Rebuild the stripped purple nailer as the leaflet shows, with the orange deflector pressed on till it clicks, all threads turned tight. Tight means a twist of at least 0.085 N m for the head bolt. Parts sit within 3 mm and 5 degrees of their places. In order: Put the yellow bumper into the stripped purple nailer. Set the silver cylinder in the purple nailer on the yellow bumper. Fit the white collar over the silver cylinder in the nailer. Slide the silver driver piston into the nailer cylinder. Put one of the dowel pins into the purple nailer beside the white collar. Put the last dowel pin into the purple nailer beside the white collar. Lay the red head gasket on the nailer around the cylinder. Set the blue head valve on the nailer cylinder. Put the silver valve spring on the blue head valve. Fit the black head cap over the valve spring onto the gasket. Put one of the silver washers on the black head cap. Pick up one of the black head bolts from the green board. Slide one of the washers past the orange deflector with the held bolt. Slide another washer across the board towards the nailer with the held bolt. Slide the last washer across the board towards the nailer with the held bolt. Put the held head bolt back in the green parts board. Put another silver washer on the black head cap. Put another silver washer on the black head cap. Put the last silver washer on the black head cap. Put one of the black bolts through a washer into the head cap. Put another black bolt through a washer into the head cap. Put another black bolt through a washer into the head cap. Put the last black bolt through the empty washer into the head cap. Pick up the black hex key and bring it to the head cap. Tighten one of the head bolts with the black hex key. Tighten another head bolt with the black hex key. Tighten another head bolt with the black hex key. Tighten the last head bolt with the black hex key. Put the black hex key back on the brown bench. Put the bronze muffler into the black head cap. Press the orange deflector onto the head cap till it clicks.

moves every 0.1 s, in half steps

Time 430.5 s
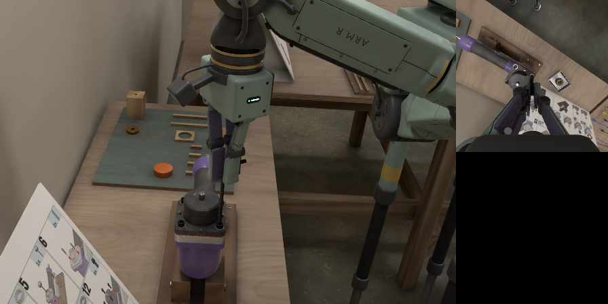C532 R507599402500600500549500413004e591572405

R495500504502382501500e496494502
R495500504501382498500e494498501
R493500503501380498500e492500502
R492500502500380500500e492500502
R493500500500380500500e495494504
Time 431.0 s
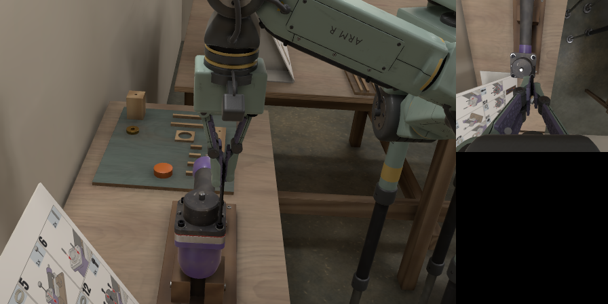C532 R505599403500600500599500514004e589572405

R494498498500386500500e498490506
R497500498500408500500e496502500
R497502498500440500500e494510494
R498506499500470500500
R500508500
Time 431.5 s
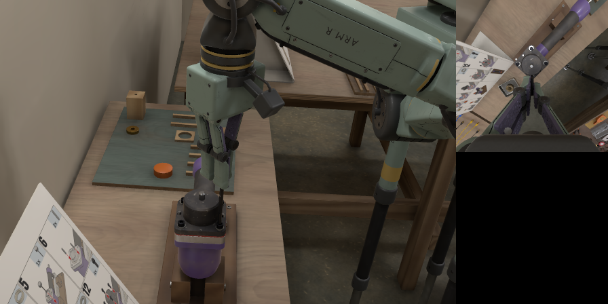C532 R505599402500600500574500568004e588572405

R500508500500498500500
R500508500
hold
hold
R502502501502528501500
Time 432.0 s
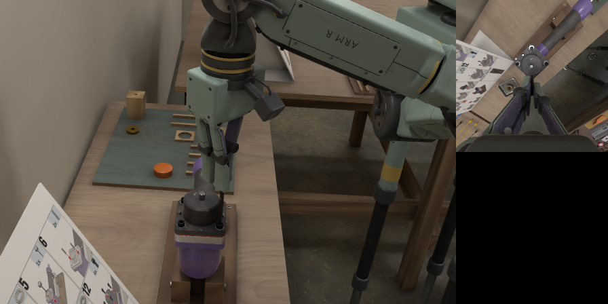C532 R505600402500600500574500567004e589572405

R502502501502560501500
R503502502500590500500
R505502503500608500500
R506502502500616500500e500516493
R507502500500618500500
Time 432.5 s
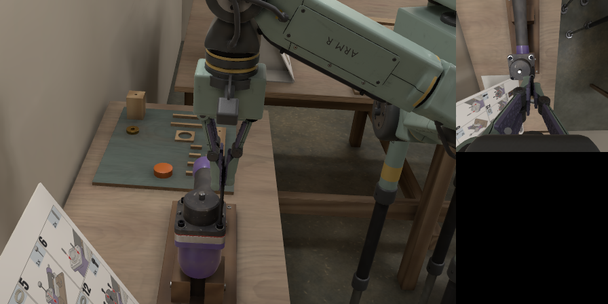C532 R506600403500600499599500483004e588577402

R506502499500618500500e507500500
R505502496501618498500
R505502496501616498500e509496501
R503502495500614500500
R502502494500616500500e506498502
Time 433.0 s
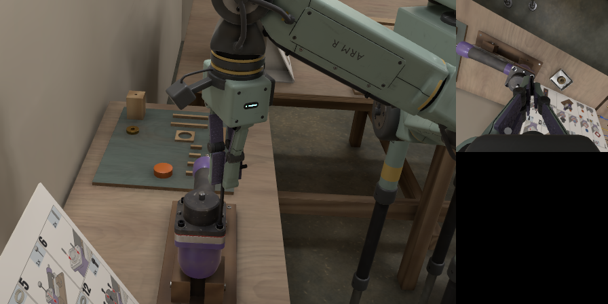C532 R508600402500600499532500405004e589578402

R500502493500618500500
R500502493500618500500e503496502
R497502493500618500500
R496502495500618500500e501494503
R496502495500616500500
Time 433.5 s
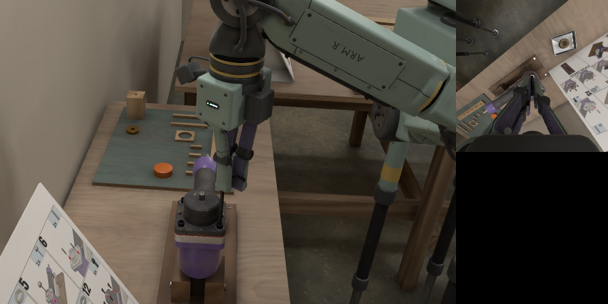C532 R507600400500600500431500428004e589578402

R495502497500616500500e499494502
R492502497500616500500
R494502498500616500500e496496502
R493502500500618500500e494500501
R493502503500618500500e494500501
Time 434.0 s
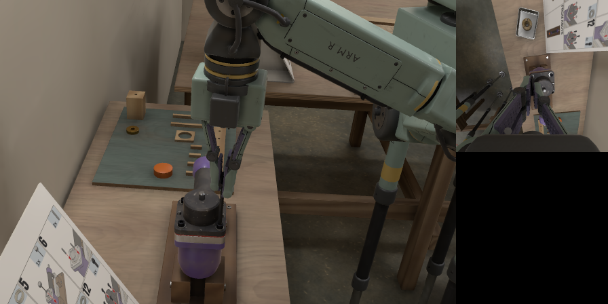C532 R506600399500600500403500526004e588578402

R493502503500618500500e494500501
R495502504500618500500
R495502504500616500500
R497502505500600500500e490514494
R497502505500580500500
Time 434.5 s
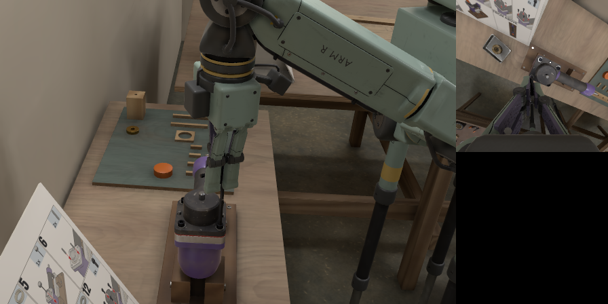C532 R504600400499600501466499594004e585581401

R498502503498548499500
hold
hold
hold
R500502500498484499500e507490504
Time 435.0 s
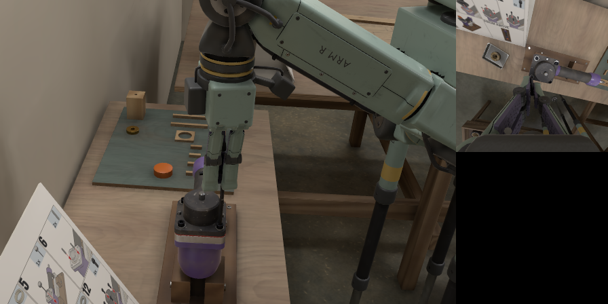C532 R504600400499600501477499597004e585581401

R501502498498464499516
R501502498500470500500
R498500499500488500500
R500500500
R500498500
